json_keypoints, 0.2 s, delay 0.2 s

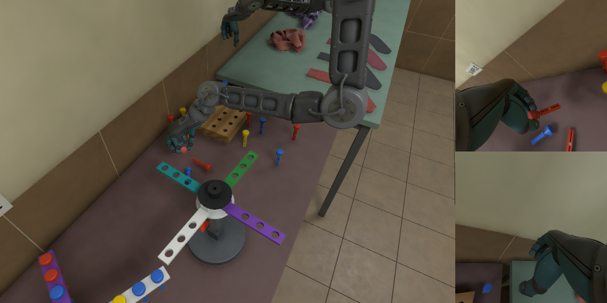R 282 -210 248, 0 0 -100, 57 -82 0, 60, tips 15 9 124, 21 84 125, 4 84 125, -12 85 122. L 410 282 113, -3 13 -99, -97 -26 -1, 18, tips 15 -30 125, 24 -62 125, 7 -64 126, -10 -42 56. Base. Camera 240 915 797, 3 -67 -74, -100 -6 2
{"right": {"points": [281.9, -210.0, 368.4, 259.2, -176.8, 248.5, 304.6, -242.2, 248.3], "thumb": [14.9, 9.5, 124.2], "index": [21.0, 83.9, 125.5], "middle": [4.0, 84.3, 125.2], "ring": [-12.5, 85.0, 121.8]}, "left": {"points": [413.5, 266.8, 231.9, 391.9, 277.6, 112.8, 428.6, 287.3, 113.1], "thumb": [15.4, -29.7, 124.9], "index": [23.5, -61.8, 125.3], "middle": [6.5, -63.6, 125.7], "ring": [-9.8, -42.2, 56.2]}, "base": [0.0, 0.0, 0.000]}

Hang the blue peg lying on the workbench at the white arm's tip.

{"right": {"points": [282.0, -210.1, 368.4, 259.2, -176.9, 248.6, 304.6, -242.3, 248.3], "thumb": [15.5, 9.1, 124.3], "index": [21.0, 83.8, 125.4], "middle": [4.0, 84.8, 124.9], "ring": [-12.5, 84.8, 121.8]}, "left": {"points": [458.7, 266.8, 230.8, 438.0, 314.5, 122.0, 460.7, 319.0, 122.1], "thumb": [15.1, -39.5, 121.9], "index": [22.7, -58.6, 123.6], "middle": [6.3, -57.5, 123.7], "ring": [-9.8, -42.3, 56.1]}}
